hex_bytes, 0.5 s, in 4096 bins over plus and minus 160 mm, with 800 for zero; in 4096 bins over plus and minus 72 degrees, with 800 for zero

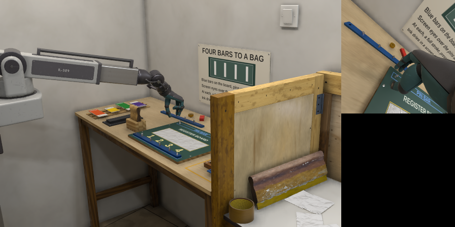R -7 579 1881, -2 100 -1, 82 2 58, 35, tips 15 22 122, 24 72 123, 7 73 123, -9 31 78, -18 32 70. Base. Camera 645, -1 29 96, 100 4 0

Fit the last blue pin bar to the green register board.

B17BE67F6800800800A11800800800800800800800800800800800800800800800800800800
